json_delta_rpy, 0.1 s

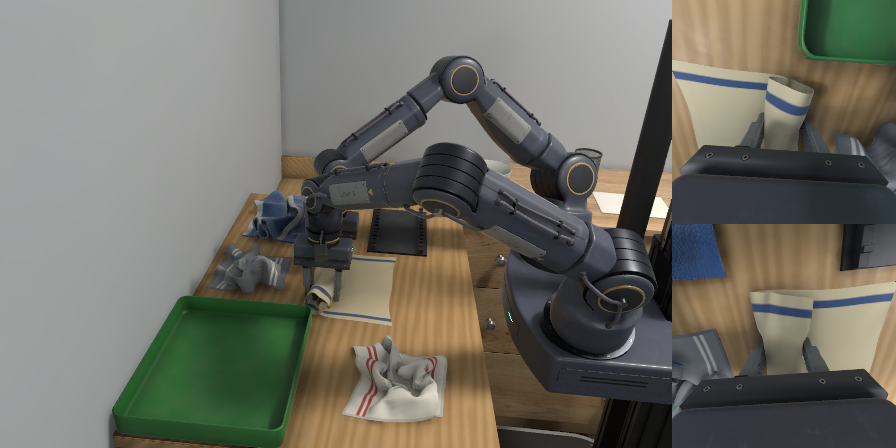R 559 -50 16, 0 0 -100, -100 1 0, 48. L 561 74 16, 0 0 -100, 100 -1 0, 48. Base. Camera 418 1105 706, 10 -88 -46, -99 -13 2

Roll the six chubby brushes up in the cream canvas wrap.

{"right": {"position": {"x": 2.3, "y": 0.1, "z": 0.1}, "grip": 0.38}, "left": {"position": {"x": 2.3, "y": 0.0, "z": 0.0}, "grip": 0.38}}
